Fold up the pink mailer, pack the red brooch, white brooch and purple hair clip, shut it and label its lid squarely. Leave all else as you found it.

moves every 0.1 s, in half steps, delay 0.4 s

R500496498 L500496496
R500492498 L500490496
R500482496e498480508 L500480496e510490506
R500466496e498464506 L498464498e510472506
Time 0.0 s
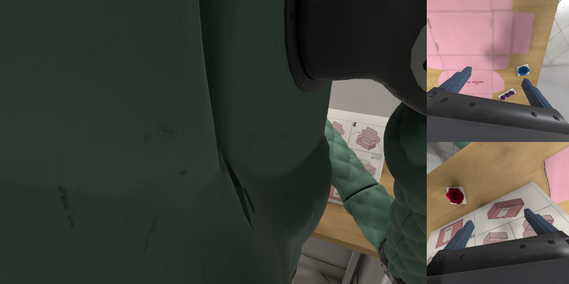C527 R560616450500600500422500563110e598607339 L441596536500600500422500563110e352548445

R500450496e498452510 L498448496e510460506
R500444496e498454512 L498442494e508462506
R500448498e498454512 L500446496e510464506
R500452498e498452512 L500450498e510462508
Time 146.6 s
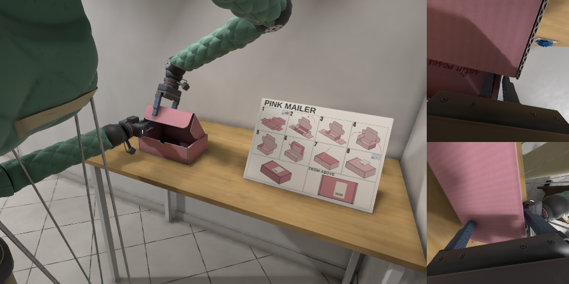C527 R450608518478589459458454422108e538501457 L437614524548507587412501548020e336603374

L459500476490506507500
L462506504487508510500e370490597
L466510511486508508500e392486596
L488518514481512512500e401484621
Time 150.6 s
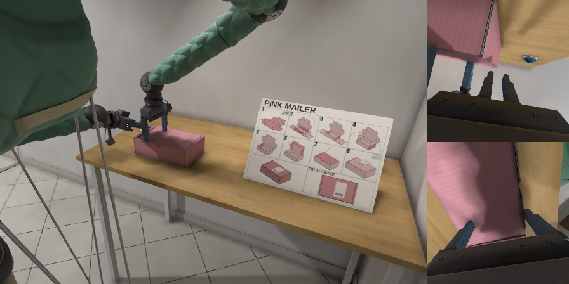C527 R444623506501600500454500411107e535494460 L427617520555544571421500561020e290591414

hold
R502498499
hold
R502498499 L502498499
hold
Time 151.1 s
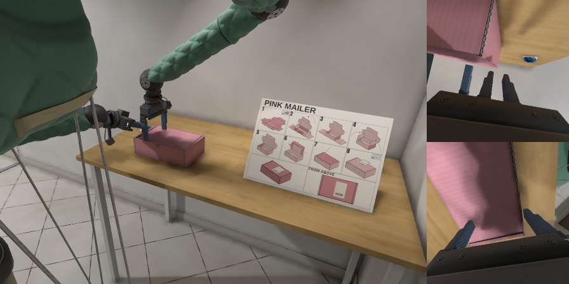C527 R444620506500600500454500411107e536493460 L427617520555544571421500561020e290591413

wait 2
R539474521513500497491e515478493
R574450544525498493481e537452482
R597436557533498490500e551442471
R594440554533498490480e547454469
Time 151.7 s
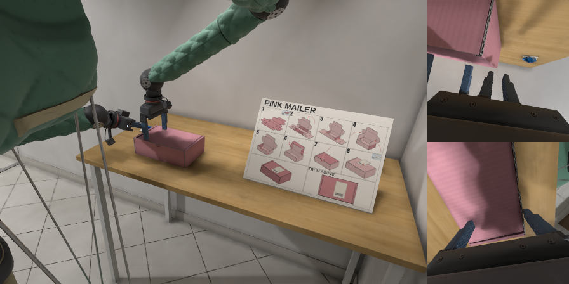C527 R444621506500600500453500411107e536493460 L427617520555544571421500561020e290591413

R594444554531498491500e547456466
R597444554531498491491 Le501500514
R597448551531498491500
R600444552533498490491
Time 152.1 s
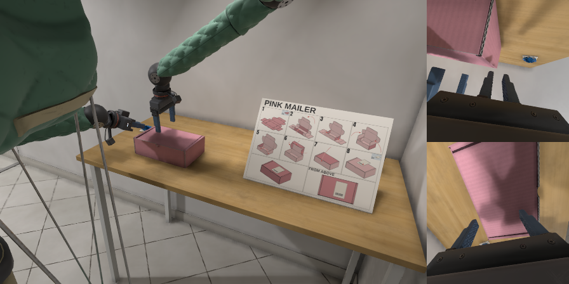C527 R456613514504599514455515412088e543484456 L427617520555544571421500561020e290591414

R599450547533498490500
R602448548533498490490
R602452545531498491500e545496448 Le506500511
R603454542532496493491e544502446
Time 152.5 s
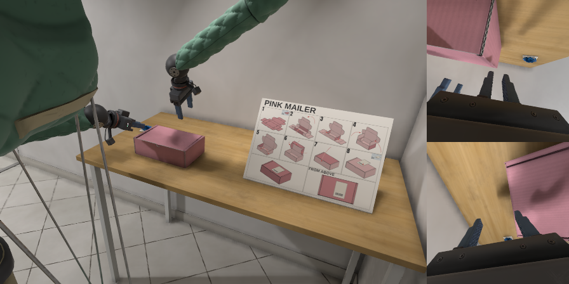C527 R476602526510593536457536417071e554475448 L427617520555544571421500561020e289591414

R604456536532496493500e545510443 Le507502510
R608460533530496492491
R610462529530494492500
R612464525528494491491
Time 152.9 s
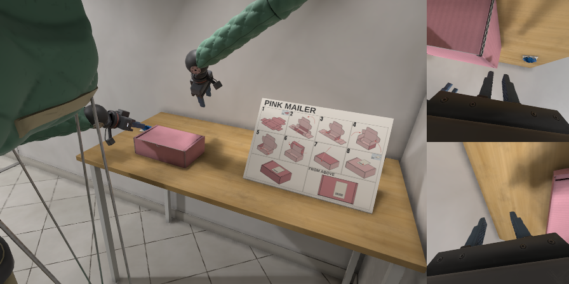C527 R497592536515582556462557427052e565473437 L427617520555544571421500561020e289591414

R611470513527494492500e539524432
R612474508522492493495
R614478501520492493500
R612480495517492492500
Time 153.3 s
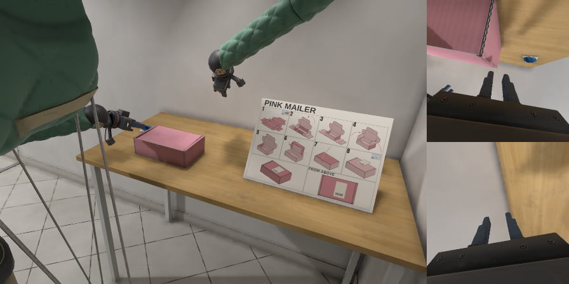C527 R519584544516567572467573440034e575475423 L427617520555544571421500561020e289591414

R612488485514492495500e526532432
R613490479512490496500e523526435
R611494473508490497500
R608498467505490496500
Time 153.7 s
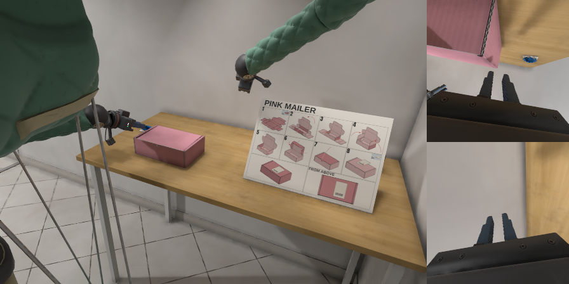C527 R542578547515554583474583451020e583479407 L427617520555544571421500561020e289591414

R605496462502490499500
R606502457500490500500
R601500455497490500500
R602506449496490501500
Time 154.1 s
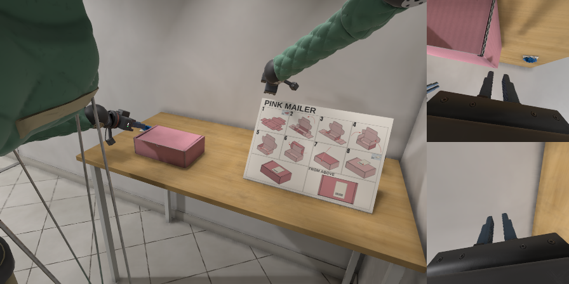C527 R566577543511547588480588456020e589484392 L427617520555544571421500561020e289591414

R597502449496490501500
R593506444493488500500
R595502440491488502500
R593502434491488502500
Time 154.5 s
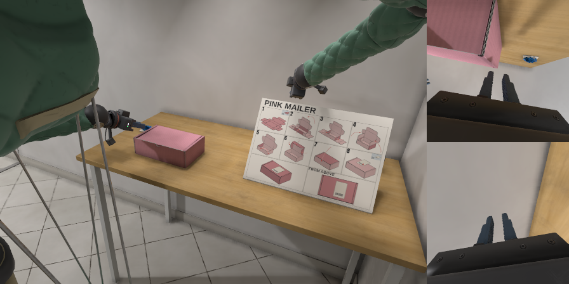C527 R589578535505547588484587454020e593487378 L427617520555544571421500561020e289591414

R588500430490490503500e501510469
R588496425490490503500e502508473
R583494421489490506500e503504480
R578492418489490506500e501500479
